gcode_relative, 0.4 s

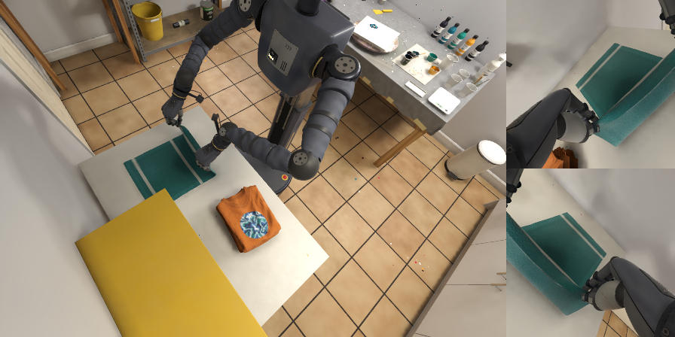R 492 -190 142, -6 -1 -100, 98 18 -6, 0, tips 15 37 126, 21 52 126, 3 52 126, -12 47 122, -28 49 109. L 500 53 142, -6 1 -100, -97 23 6, 0, tips 16 -38 125, 21 -52 126, 3 -49 124, -12 -46 122, -28 -49 109. Base. Camera 731 473 1040, -37 -27 -89, -77 62 13

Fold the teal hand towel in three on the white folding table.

T1 G91 G1 X36.1 Y-1.3 Z-26.7 A-0.4 B3.3 C-0.2 S0.0
T2 G91 G1 X36.2 Y-1.2 Z-26.7 A0.8 B3.2 C0.1 S0.0
